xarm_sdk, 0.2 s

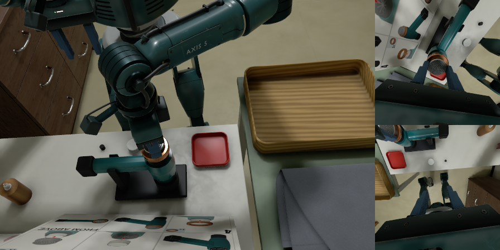R 316 -94 318, 0 0 -100, 0 -100 0, 46. L 498 13 208, 0 0 -100, -99 -14 0, 43. Base. Camera 812 80 710, -56 1 -83, 16 98 -9
right.set_servo_cartesian([315.9, -94.2, 318.3, 179.7, 0.2, -0.1])
right.set_gripper_position(358)
left.set_servo_cartesian([497.8, 12.8, 207.8, 179.8, 0.0, -82.1])
left.set_gripper_position(334)
base.move(0.0, 0.0, 0.0)

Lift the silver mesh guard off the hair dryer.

right.set_servo_cartesian([315.8, -94.1, 318.3, 179.7, 0.2, 0.0])
left.set_servo_cartesian([497.8, 12.8, 225.8, 179.7, 0.0, -82.1])
left.set_gripper_position(258)
base.move(-0.1, -0.1, 0.0)
